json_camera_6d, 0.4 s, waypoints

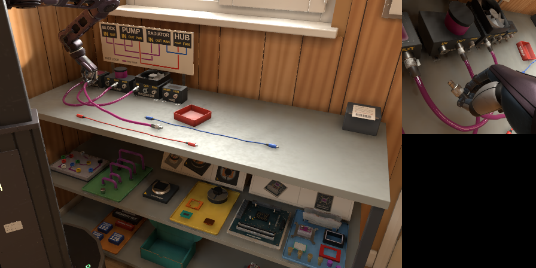R -494 -227 1488, -29 85 43, 96 25 16, 7, tips 17 31 104, 19 52 106, 5 49 105, -8 36 47, -18 35 42. Base. Camera 592, 2 -88 -48
{"arm": {"position": [-0.494, -0.227, 1.488], "rotation": [-0.031, -0.462, 0.886, 0.956, 0.245, 0.161], "gripper": 0.007, "thumb": [0.017, 0.031, 0.104], "index": [0.019, 0.052, 0.106], "middle": [0.005, 0.049, 0.105], "ring": [-0.008, 0.036, 0.047], "little": [-0.018, 0.035, 0.042]}, "base": [0.000, 0.000, 0.000]}

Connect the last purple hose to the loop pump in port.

{"arm": {"position": [-0.476, -0.214, 1.496], "rotation": [0.401, -0.408, 0.820, 0.888, 0.394, -0.238], "gripper": 0.000, "thumb": [0.019, 0.070, 0.079], "index": [0.016, 0.029, 0.094], "middle": [0.004, 0.030, 0.094], "ring": [-0.008, 0.036, 0.047], "little": [-0.018, 0.035, 0.042]}, "base": [0.000, 0.000, 0.000]}
